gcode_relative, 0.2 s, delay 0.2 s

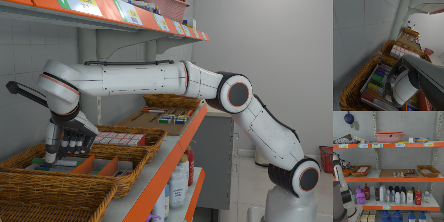R 701 257 44, 30 0 -95, 5 -100 1, 0, tips 24 52 155, 26 80 157, 9 64 89, -14 60 80, -31 59 73. Base. Camera 227 1009 357, 22 -96 -19, -97 -23 1

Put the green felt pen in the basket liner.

G91 G1 X-0.4 Y0.7 Z0.0 A0.3 B0.0 C-0.2 S0.0
M100 (thumb) 0.5 -2.1 0.7
M100 (index) -0.7 2.1 1.1
M100 (middle) 0.0 -1.0 2.6
M100 (ring) -0.4 -0.1 1.9
M100 (little) 0.0 -0.2 1.0
